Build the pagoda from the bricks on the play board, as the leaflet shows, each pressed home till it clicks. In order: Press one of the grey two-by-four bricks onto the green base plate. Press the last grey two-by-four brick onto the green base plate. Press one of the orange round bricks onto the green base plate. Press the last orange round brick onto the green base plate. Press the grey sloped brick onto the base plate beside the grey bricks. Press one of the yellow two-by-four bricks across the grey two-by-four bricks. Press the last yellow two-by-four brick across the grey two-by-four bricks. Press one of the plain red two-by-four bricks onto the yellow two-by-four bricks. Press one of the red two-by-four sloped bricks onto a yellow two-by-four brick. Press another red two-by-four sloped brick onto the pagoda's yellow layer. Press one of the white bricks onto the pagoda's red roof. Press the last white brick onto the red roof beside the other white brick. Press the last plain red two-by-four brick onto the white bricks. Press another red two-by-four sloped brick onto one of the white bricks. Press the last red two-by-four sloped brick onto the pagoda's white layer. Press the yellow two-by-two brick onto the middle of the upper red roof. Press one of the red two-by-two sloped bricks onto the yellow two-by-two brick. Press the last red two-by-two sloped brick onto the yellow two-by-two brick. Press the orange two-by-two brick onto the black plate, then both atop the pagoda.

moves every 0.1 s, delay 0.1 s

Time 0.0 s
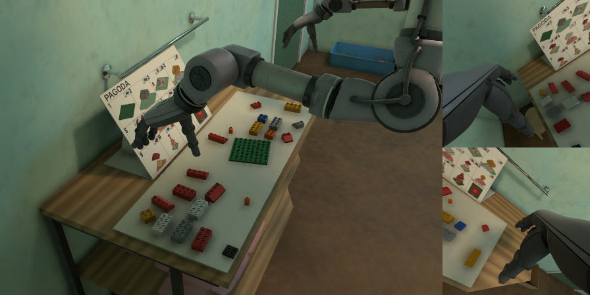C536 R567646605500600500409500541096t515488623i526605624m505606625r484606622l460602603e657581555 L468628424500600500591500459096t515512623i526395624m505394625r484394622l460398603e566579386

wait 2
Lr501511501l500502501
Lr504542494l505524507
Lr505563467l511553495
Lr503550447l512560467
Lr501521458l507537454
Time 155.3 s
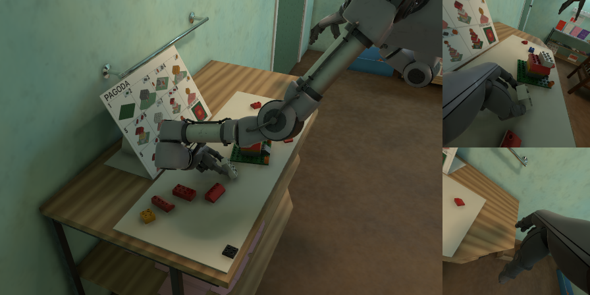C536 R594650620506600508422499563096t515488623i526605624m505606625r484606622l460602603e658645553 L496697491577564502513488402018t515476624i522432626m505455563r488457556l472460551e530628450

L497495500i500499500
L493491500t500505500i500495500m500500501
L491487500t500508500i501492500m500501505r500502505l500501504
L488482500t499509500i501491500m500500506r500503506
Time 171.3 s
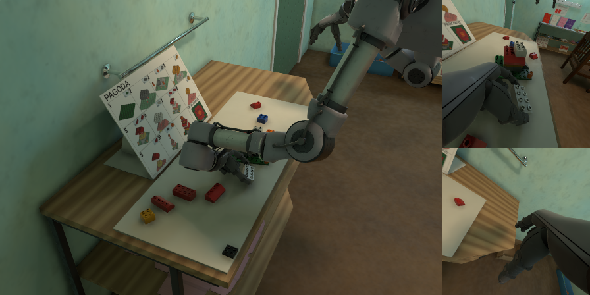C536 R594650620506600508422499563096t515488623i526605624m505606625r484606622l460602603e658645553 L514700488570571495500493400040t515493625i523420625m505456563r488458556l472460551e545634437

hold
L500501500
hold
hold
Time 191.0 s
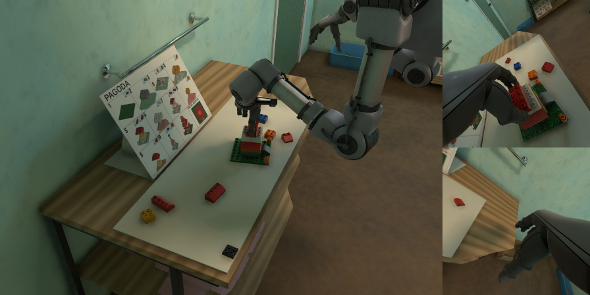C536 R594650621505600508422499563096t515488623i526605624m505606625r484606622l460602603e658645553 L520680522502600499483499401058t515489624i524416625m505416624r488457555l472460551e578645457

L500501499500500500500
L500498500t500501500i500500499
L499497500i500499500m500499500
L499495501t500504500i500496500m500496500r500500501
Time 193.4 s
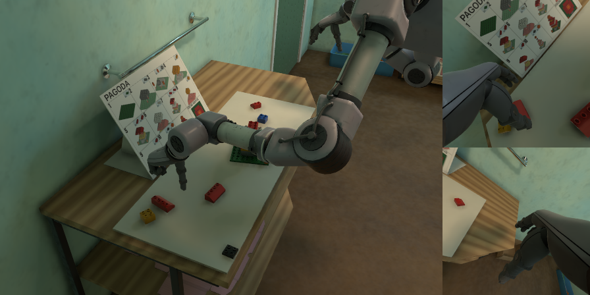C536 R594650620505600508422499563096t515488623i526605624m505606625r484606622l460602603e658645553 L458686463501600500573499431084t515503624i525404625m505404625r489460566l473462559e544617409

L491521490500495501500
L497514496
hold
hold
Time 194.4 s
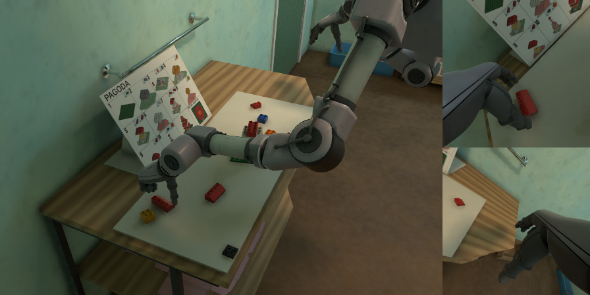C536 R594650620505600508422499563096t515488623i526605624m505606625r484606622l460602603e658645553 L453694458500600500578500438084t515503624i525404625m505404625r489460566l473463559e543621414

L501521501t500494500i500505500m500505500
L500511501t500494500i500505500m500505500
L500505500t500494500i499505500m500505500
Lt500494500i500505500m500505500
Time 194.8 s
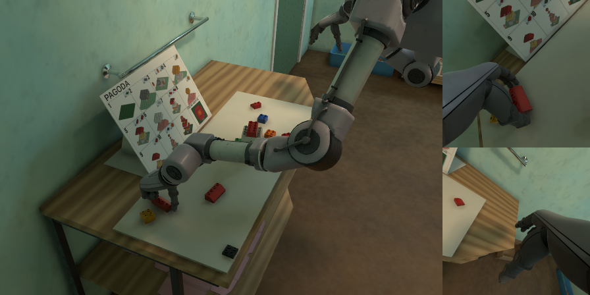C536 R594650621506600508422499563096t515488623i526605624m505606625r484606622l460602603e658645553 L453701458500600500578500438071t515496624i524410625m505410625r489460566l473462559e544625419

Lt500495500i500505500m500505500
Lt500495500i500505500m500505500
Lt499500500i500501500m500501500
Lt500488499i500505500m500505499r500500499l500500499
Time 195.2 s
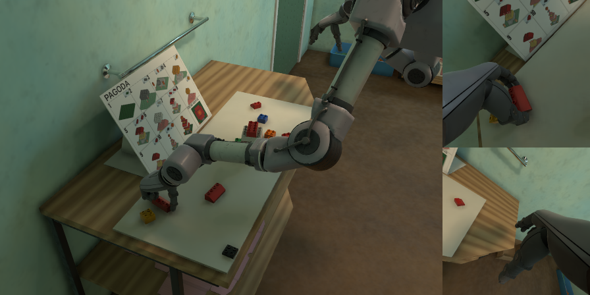C536 R594650620505600508422499563096t515488623i526605624m505606625r484606622l460602603e658645553 L453702458500600500578500438061t515491624i524415625m505415625r489460566l473462559e544625420

Lt501474496i499511499m500510498r500500497l500500498
Lt503465493i499517498m500516497l500500497
Lr500500497
Lt504466493i499519498m500518496r500500497l500500498
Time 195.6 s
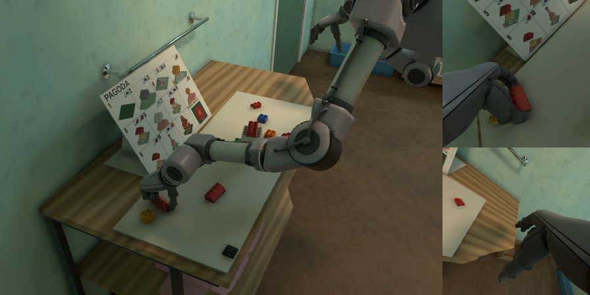C536 R594650620506600508422499563096t515488623i526605624m505606625r484606622l460602603e658645553 L453702458500600500578500438058t514489624i524416625m505415625r489460564l473462557e544625420

Ll500500498
L500498500r500500497l500500498
L500494500
L501485500t504465492r500499497l500499498
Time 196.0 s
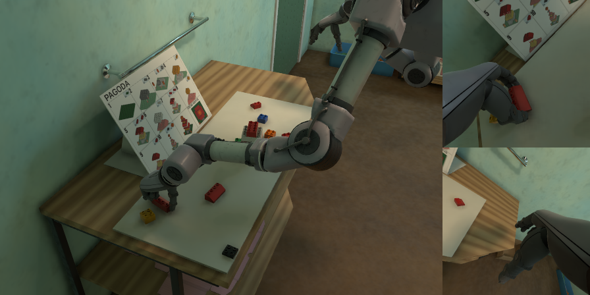C536 R594650620506600508422499563096t515488623i526605624m505606625r484606622l460602603e658645553 L453701458500600500578500438058t514489624i524417625m505416625r489460560l473462554e544625419

L504475503499501500500
L516467513499506500500
L529464525500512500500r500499498l500499498
L540467533501516500500
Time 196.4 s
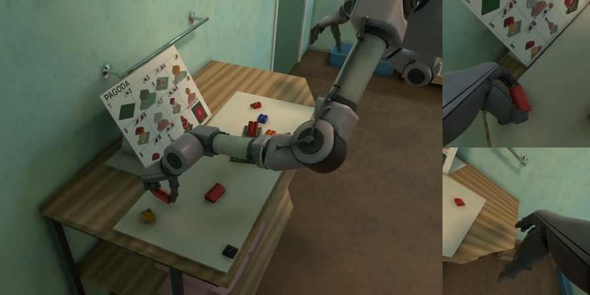C536 R594650620505600508422499563096t515488623i526605624m505606625r484606622l460602603e658645553 L455692460500600499576500435058t515489624i524416625m505416625r488459557l473462553e545621413

L543474536501518499500
L546478538500519499500
L546481539500519499500
L546483538500519499500
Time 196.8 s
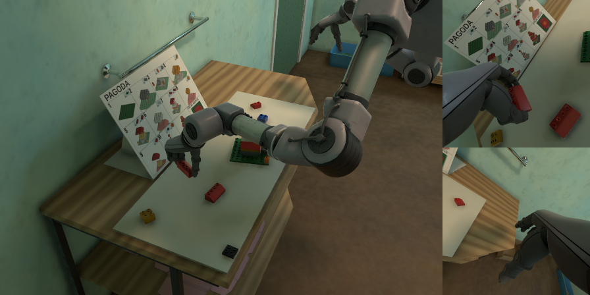C536 R594650620506600508422499563096t515488623i526605624m505606625r484606622l460602603e658645553 L473680475499600499558500419058t515489624i524416625m505416625r488458556l472461551e549616405

L547484539501519499500
L547484539501519499500
L546485539500519499500
L546486540500519499500
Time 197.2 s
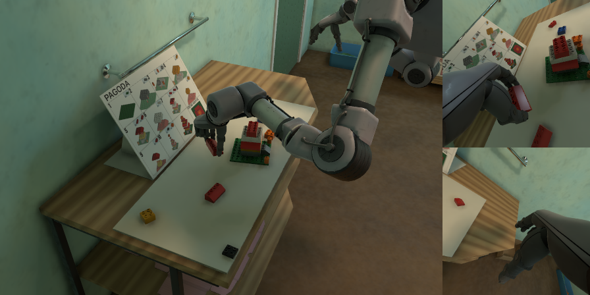C536 R594650620506600508422499563096t515488623i526605624m505606625r484606622l460602603e658645553 L492673490499600499535500406058t515489624i524416625m505416625r488458556l472461551e555623409

L546487540500519499500
L548491541500520499500
L547498540500519499500
L543505537500518499500
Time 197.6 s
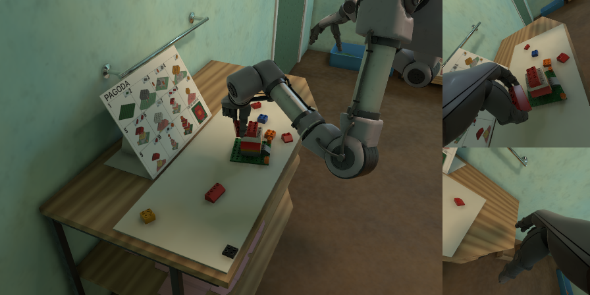C536 R594650620506600508422499563096t515488623i526605624m505606625r484606622l460602603e657645553 L511668506499600499509499400058t515489624i524416625m505416625r488458556l472461551e569638430

L535509531500515499500
L525512522500511499500
L516512514500507499500
L508508506
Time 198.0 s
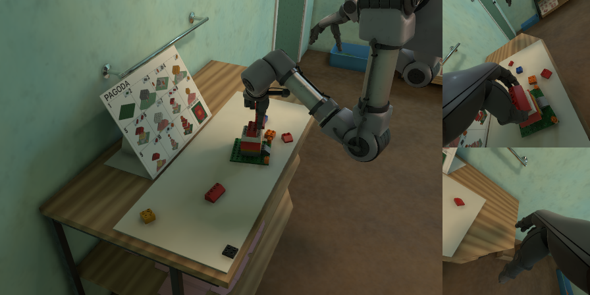C536 R594649621506599508422499563096t515488623i526605624m505606625r484606622l460602603e657645553 L526671519500600499488499401058t515489624i524416625m505416625r488458556l472461551e586645456

hold
hold
Lt505465492m500517497r500499500l500499500
hold
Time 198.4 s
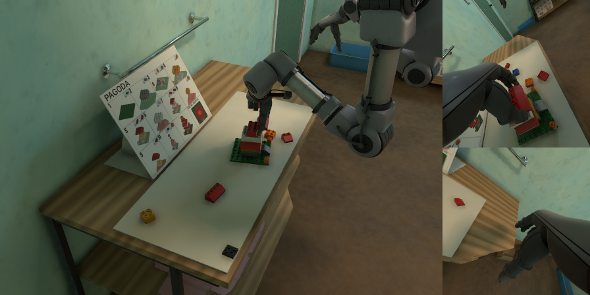C536 R594650620505600508422499563096t515488623i526605624m505606625r484606622l460602603e658645553 L528673521500600499485499401058t515489624i524416625m505416625r488458556l472461551e588645459

hold
hold
L500508500500501500500
L500515499500502499500
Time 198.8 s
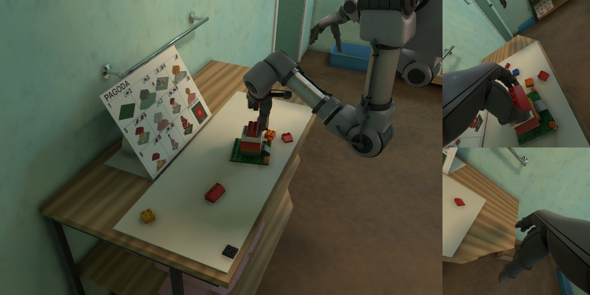C536 R594650620505600508422499563096t515488623i526605624m505606625r484606622l460602603e658645553 L528674521500600499485499401058t516489624i524416625m505417625r488457556l472460551e588645459

L500515499
L498510500
L498506501
L499504500
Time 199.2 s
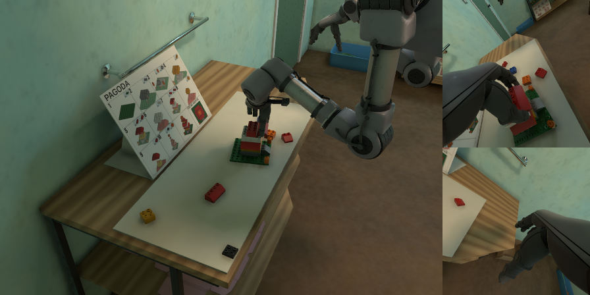C536 R594650620506600508422499563096t515488623i526605624m505606625r484606622l460602603e658645553 L528679521501600499483499401058t516489624i524416625m505417625r488457556l472460551e588645458

L499503500
L500503500
hold
Lt501465492
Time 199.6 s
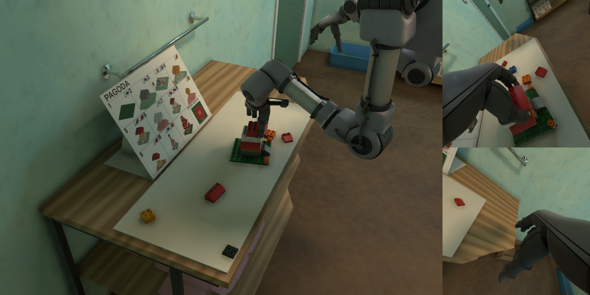C536 R594650620505600508422499563096t515488623i526605624m505606625r484606622l460602603e658645553 L527680521501600499483499401057t517489624i524416625m505417625r488457556l472460551e587645458

hold
hold
hold
hold
L500502499500500498500
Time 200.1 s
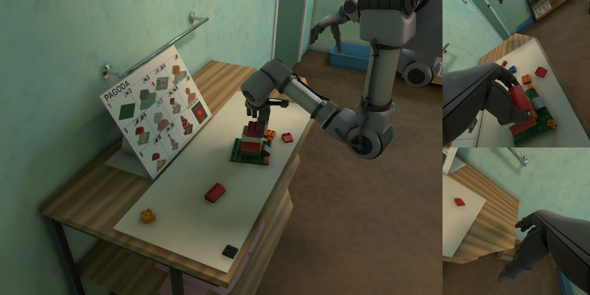C536 R594650620506600508422499563096t515488623i526605624m505606625r484606622l460602603e658645553 L527680521501600499483499401058t515489624i524416625m505416625r488457556l472460551e587645458

L499504499499501497500
L499506499499501496500
L500507499499500496500
L500507498499500497500
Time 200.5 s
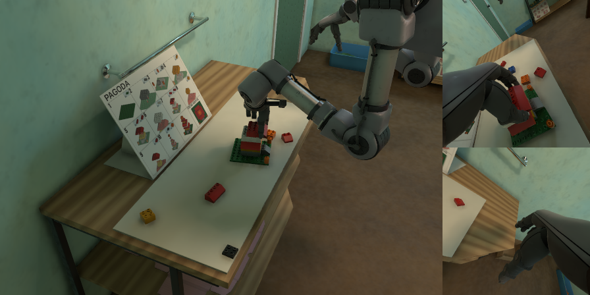C536 R594650621505600508422499563096t515488623i526605624m505606625r484606622l460602603e658645553 L527681521505600499482500402057t515489624i524416625m505416625r488457556l472460551e585645457

L500507498499500497500
hold
L501507498499500499500
hold
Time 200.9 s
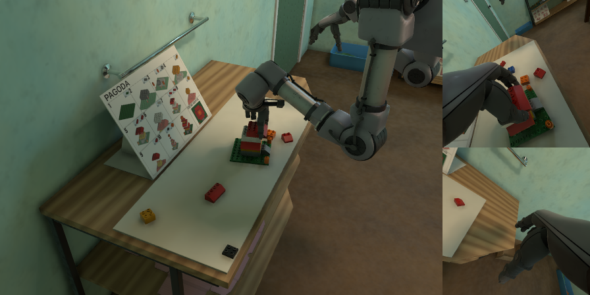C536 R594650620505600508422499563096t515488623i526605624m505606625r484606622l460602603e658645553 L527681521508600499482500402057t515489624i524416625m505416625r488457556l472460551e583645456

hold
L501505498499500501500t501473496i499514499m500513498
L501503499500500502500t500491500i500505500m500505500
L501502499500500502500t500501500i500499500m500501500
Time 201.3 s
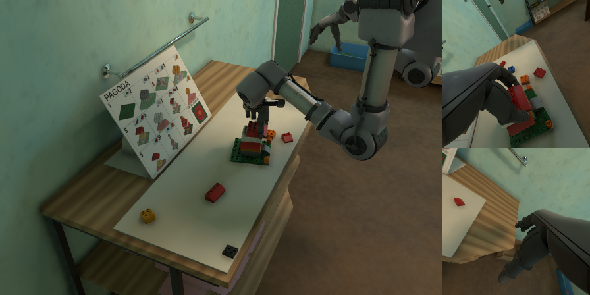C536 R594650621506600508422499563096t515488623i526605624m505606625r484606622l460602603e658645553 L527681521506600498483499402058t515489624i524416625m505416625r488457556l472460551e584645457

L500501499500500502500m500499500
L500500499500500502500t500500499i500499500
L500499500t500501500m500499500
L500497500t500503500i500498500m500498500
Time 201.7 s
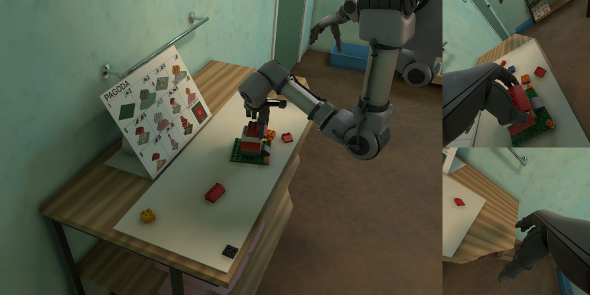C536 R594650620506600508422499563096t515488623i526605624m505606625r484606622l460602603e658645553 L527681521504600499483499402062t515491624i524414625m505414625r488457556l472460551e586645457

L500493500t500507500i501494500m500494500r500501503l500501502
L500483499500499501500t500508500i501491500m500491500r500501505l500501504
L498475497500496500500t500509500i501490500m500490500r500501505l500501504
L491472488500482500500r500501505l500501505
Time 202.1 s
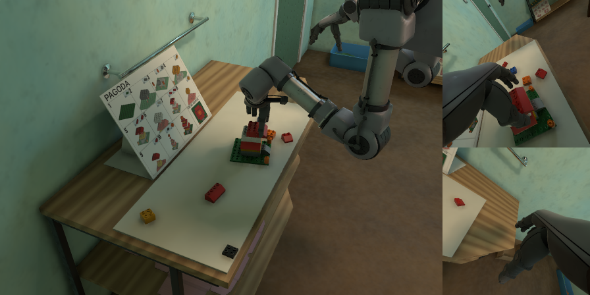C536 R594649620505600508422499563096t515488623i526605624m505606625r484606622l460602603e658645553 L527676520503600499484499401077t515499624i525406625m505407625r488458560l473461554e586645457

L483475478500467500500i500498500m500498500r500501505l500501504
L481484472500459501500i500501500m500501500r500502504l500501504
L480494473500458501500i500502500
L480501473500457501500
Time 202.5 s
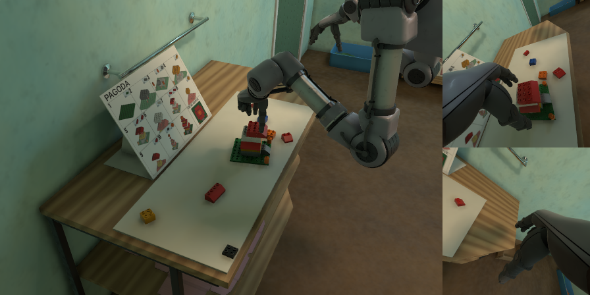C536 R594650620505600508422499563096t515488623i526605624m505606625r484606622l460602603e658645554 L521667511503600500530499405085t515503624i525403625m505403625r489460565l473462559e587644448

L480505472500457501500
L480508472499457501500
L480512472499457501500
L479513473499457501500
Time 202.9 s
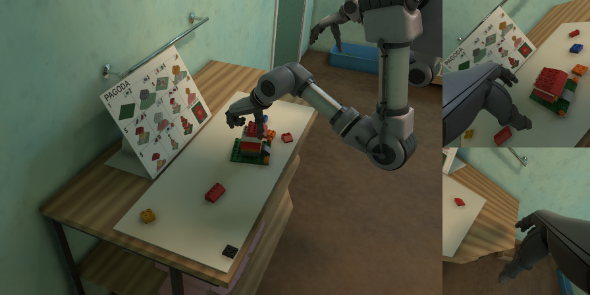C536 R594650620505600508422499563096t515488623i526605624m505606625r484606622l460602603e658645554 L512669500502600502579499439085t515503624i525404625m505403625r489460566l473462560e595642443

L479514472498457501500
L480514473498458501500
L480515473498457501500
L479516472498457501500
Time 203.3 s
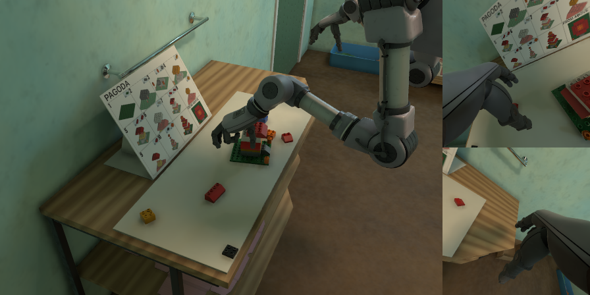C536 R594650620505600508422499563096t515488623i526605624m505606625r484606622l460602603e658645553 L504675489501600502600499496085t515503624i525404625m505403625r489460566l473462560e597642445

L479517472498457500500
L479519472498457500500
L479521473498458500500
L481524476499462500500
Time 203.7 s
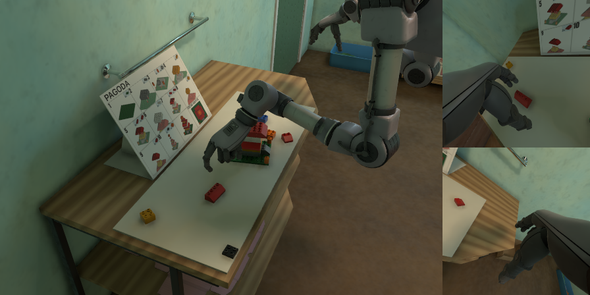C536 R594650620505600508422499563096t515488623i526605624m505606625r484606622l460602603e658645553 L495682477500600501584499554085t515503624i525404625m505403625r489460566l473462560e587644447

L484526478499467500500
L490524485498478500500
L495521492499488500500
L499513497499495499500
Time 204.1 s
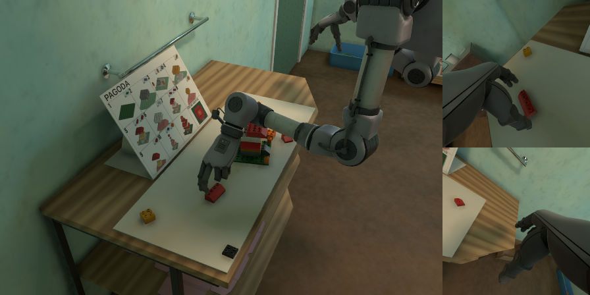C536 R594650620505600508422499563096t515488623i526605624m505606625r484606622l460602603e658645553 L490692470500600500556500583085t515503624i525404625m505403625r489460566l473462560e576644449

hold
L499500500500500500500
L500500500
hold
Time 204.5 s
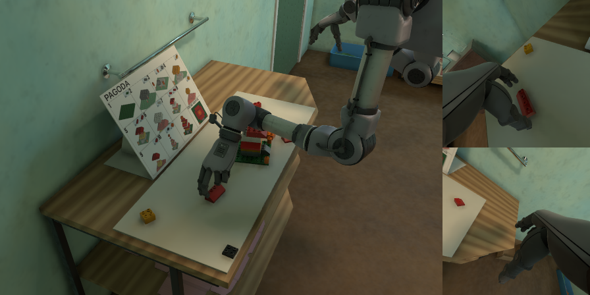C536 R594650620505600508422499563096t515488623i526605624m505606625r484606622l460602603e658645553 L489694469500600500554500584085t515503624i525404625m505403625r489460566l473462560e574644450

hold
hold
L500511500t500497500i500502500m500502500
L501521500t500493500i500505500m500505500
L501521500i500505500m500505500
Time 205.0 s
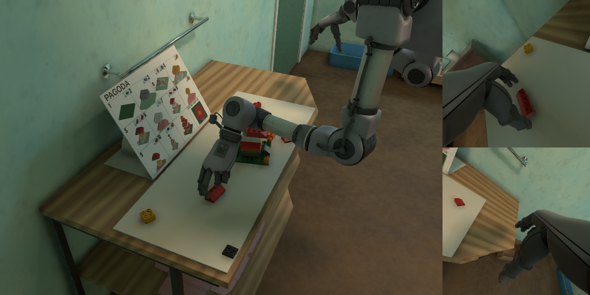C536 R594650620505600508422499563096t515488623i526605624m505606625r484606622l460602603e658645553 L489695469500600500554500584083t515503624i525404625m505404625r489460566l473462560e574644450

L501512500t500494500i500505500m500505500
L500505500t500494500i500505500m500505500
Lt500494500i500505500m500505500
Lt500494500i500505500m500505500
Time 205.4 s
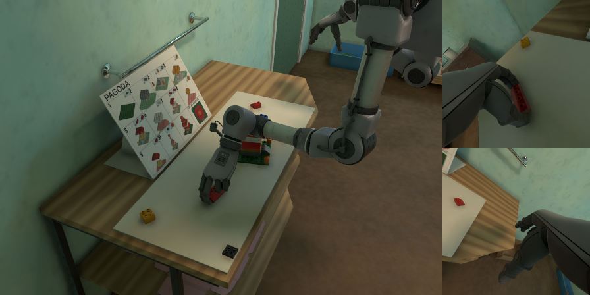C536 R594650620505600508422499563096t515488623i526605624m505606625r484606622l460602603e658645553 L490701469500600500554500584069t515494624i524411625m505410625r489460566l473462560e575644451

Lt500495500i500505500m500505500
Lt500500501i500501500m500505500
Lt500493500i500503500m500502500
Lt501479498i499509500m500507499r500499498l500500498
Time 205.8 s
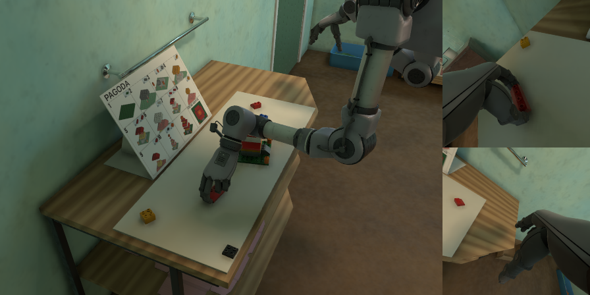C536 R594650620505600508422499563096t515488623i526605624m505606625r484606622l460602603e658645553 L490702469500600500554500584061t515492624i524415625m505415625r489460566l473462560e575644451

Lt502467494i499515499m500513498r500500497
Lt503466493i499517499m500516497r500500497l500500497
Lt503466492i499518498m500518496r500500497
Li499519498r500500497l500500498
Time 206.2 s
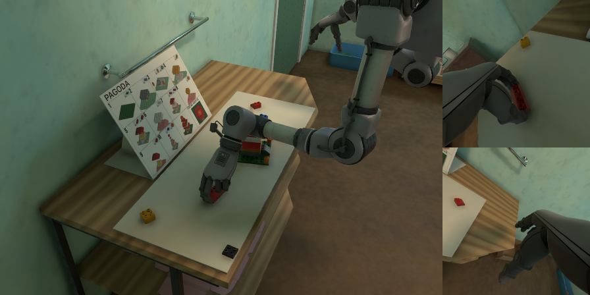C536 R594650620506600508422499563096t515488623i526605624m505606625r484606622l460602603e658645553 L490702469500600500554500584058t515488624i524415625m505415625r489460563l473462557e575644451

L500498500r500500497l500500498
L500495500r500499497l500500498
L500485501500502500500
L501475503500505500500r500499498l500499498
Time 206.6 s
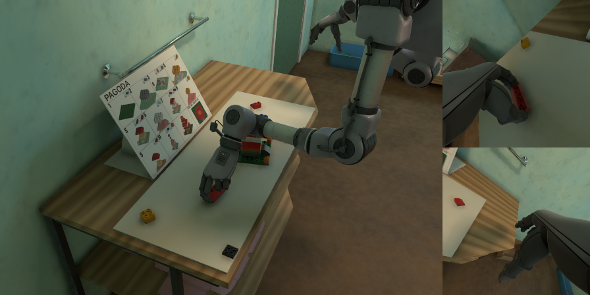C536 R594650620506600508422499563096t515488623i526605624m505606625r484606622l460602603e658645553 L490701469500600500554500584058t515488624i524416626m505415625r489460559l473462555e575644451

L505468512500518500500
L509467522500531500500r500499498l500499498
L512471527500539500500
L512477529500542500500
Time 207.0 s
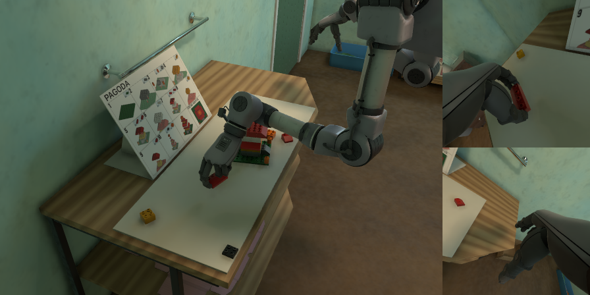C536 R594650620505600508422499563096t515488623i526605624m505606625r484606622l460602603e658645553 L492689474500600500572500569058t515488624i524416626m505415625r488458557l473461553e580644449

L511482529500542500500t504466492r500499499l500499499
L511484529501542500500
L512486529501542499500
L512487529501542499500
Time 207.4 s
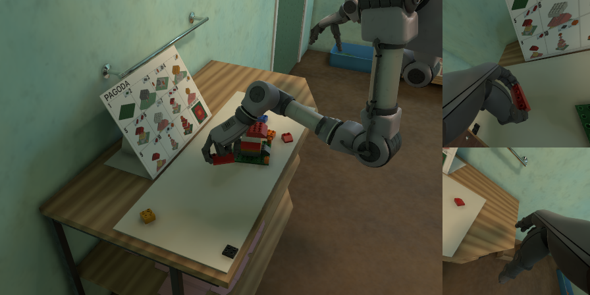C536 R594650620506600508422499563096t515488623i526605624m505606625r484606622l460602603e658645553 L496680486500600499599500516058t515488624i524416626m505415625r488457555l472460551e590643448

L512487529501542500500
L512488529501543500500
L512489529501542499500
L511489529501542499500
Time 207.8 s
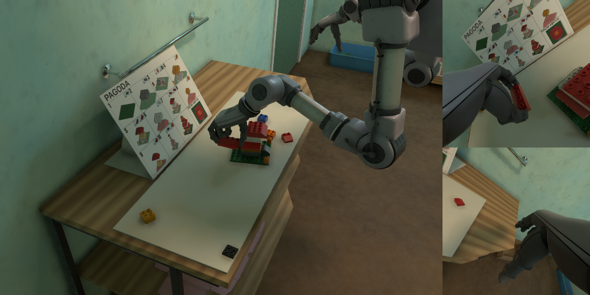C536 R594650620506600508422499563096t515488623i526605624m505606625r484606622l460602603e658645553 L501675498500600499590500457058t515488624i524416626m505415625r488457555l472460551e590643445

L511488530501543499500
L512489530500543499500
L512490530501542499500
L511493529501542499500
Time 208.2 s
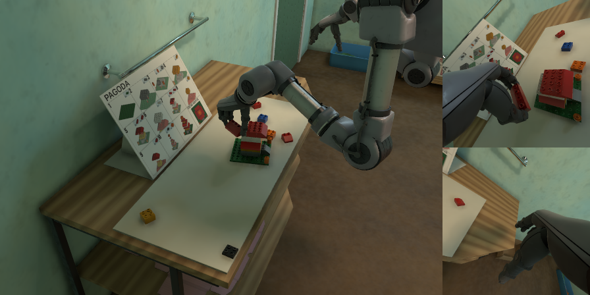C536 R594650620506600508422499563096t515488623i526605624m505606625r484606622l460602603e658645553 L506670510499600498550499413058t515488624i524416626m505415625r488457555l472460551e581644445

L510500525500537498500
L509506523500533498500
L507511518500524499500
L504512511500516499500
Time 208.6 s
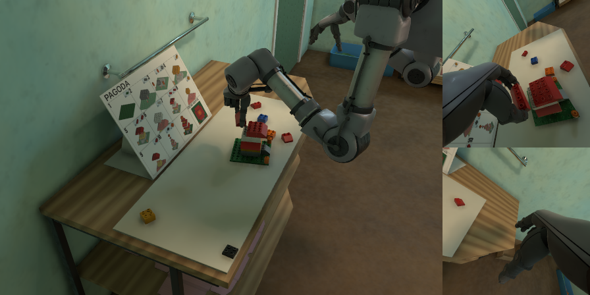C536 R594650620506600508422499563096t515488623i526605624m505606625r484606622l460602603e658645553 L510670520499600499499499400058t515488624i524416626m505415625r488457555l472460551e571644454

L503508505500508499500
hold
hold
hold
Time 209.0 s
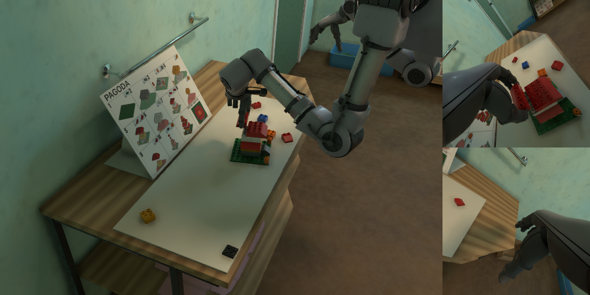C536 R594650620505600508422499563096t515488623i526605624m505606625r484606622l460602603e658645553 L512673523500600499483499401058t515488624i524416626m505415625r488457555l472460551e569644458

hold
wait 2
L499503499501500499500
L498506499
L498510499501499499500
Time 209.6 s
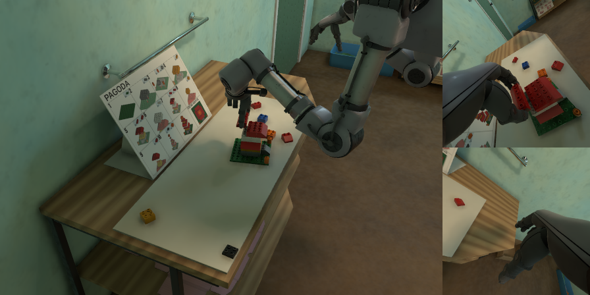C536 R594650621506600508422499563096t515488623i526605624m505606625r484606622l460602603e658645553 L512673523500600499483499401058t515488624i524416626m505415625r488457555l472460551e569644457

L500513500
L502512500
L503509500
L502506500
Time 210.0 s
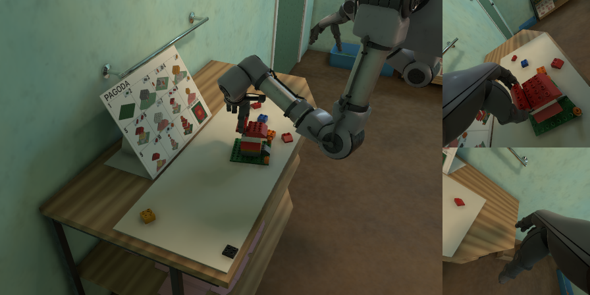C536 R594650620506600508422499563096t515488623i526605624m505606625r484606622l460602603e658645553 L511678523501600500484500401058t515488624i524416626m505415625r488457555l472460551e569644456

L501503500
L500502500
L500502500
hold
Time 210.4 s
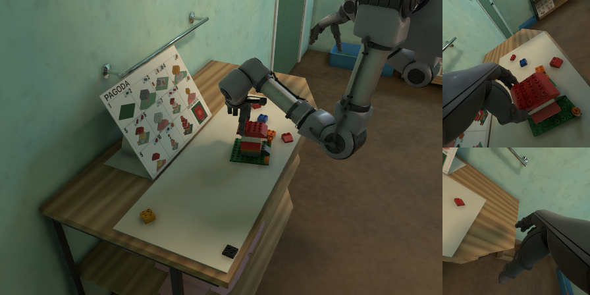C536 R594650620505600508422499563096t515488623i526605624m505606625r484606622l460602603e658645553 L512680523501600500484500401058t515488624i524416626m505415625r488457555l472460551e571644456

L500501500
hold
hold
hold
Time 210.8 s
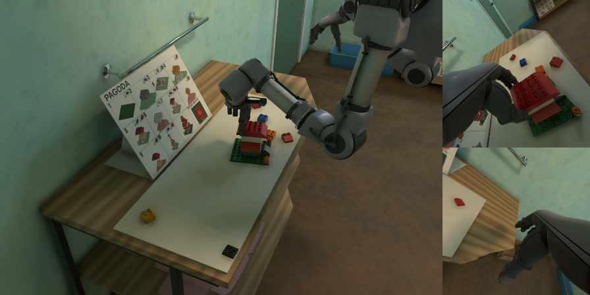C536 R594650620505600508422499563096t515488623i526605624m505606625r484606622l460602603e658645553 L512680523501600500484500401058t515488624i524416626m505415625r488457555l472460551e571644456

L501502499500501502500
L502504499500501504500
L502506499500500504500
L503508498500500503500
L503509498500500503500
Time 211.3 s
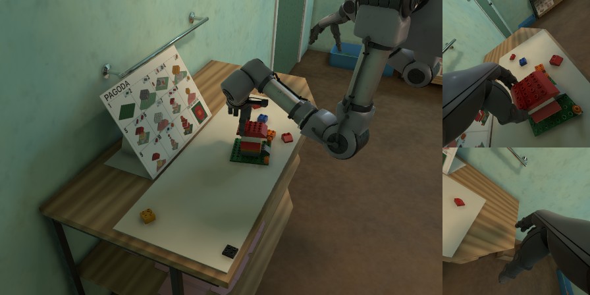C536 R594650620505600508422499563096t515488623i526605624m505606625r484606622l460602603e658645553 L512680523497600500483500401057t515488624i524416625m505415625r488457555l472460551e573645457

L503508498
hold
L502507498
hold
